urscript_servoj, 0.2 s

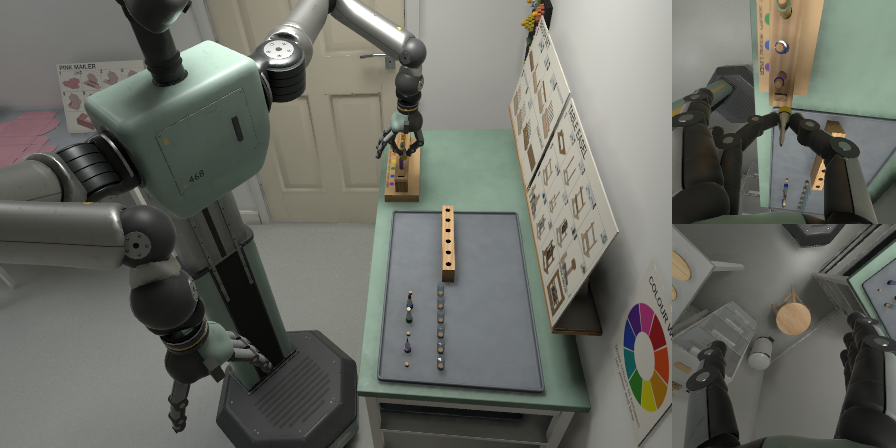R joints 138 44 -131 112 -73 29 61, 488 -273 424, 0 0 -100, 0 100 0, 126, tips 0 -75 145, 23 74 147, 0 74 147, -23 74 147. L joints 77 125 -105 118 -68 -3 -62, 125 580 190, -6 -5 -100, 79 61 -8, 7, tips 0 13 144, 23 -80 145, 0 -12 146, -23 -77 145. Torso joints 931. Base. Camera 932 -333 1114, -57 43 -70, 69 71 -12
servoj([2.4083, 0.7605, -2.2847, 1.9603, -1.2799, 0.5001, 1.0594]) # right
rq_move(0) # right
set_thumb([0.000, -0.075, 0.145]) # right
set_index([0.023, 0.074, 0.147]) # right
set_middle([0.000, 0.074, 0.147]) # right
set_ring([-0.023, 0.074, 0.147]) # right
servoj([1.3504, 2.1863, -1.8392, 2.0563, -1.1794, -0.0515, -1.0734]) # left
rq_move(240) # left
set_thumb([0.000, 0.013, 0.144]) # left
set_index([0.023, -0.080, 0.145]) # left
set_middle([0.000, -0.012, 0.146]) # left
set_ring([-0.023, -0.077, 0.145]) # left
set_torso([0.931])
set_base([0.000, 0.000, 0.0000])

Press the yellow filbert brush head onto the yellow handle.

servoj([2.4097, 0.7592, -2.2841, 1.9590, -1.2813, 0.5021, 1.0587]) # right
servoj([1.3367, 2.2522, -1.8229, 1.9486, -1.1854, 0.0060, -1.2354]) # left
rq_move(255) # left
set_thumb([0.000, -0.007, 0.134]) # left
set_middle([0.000, 0.019, 0.128]) # left
set_torso([0.930])
set_base([0.000, 0.000, -0.0003])
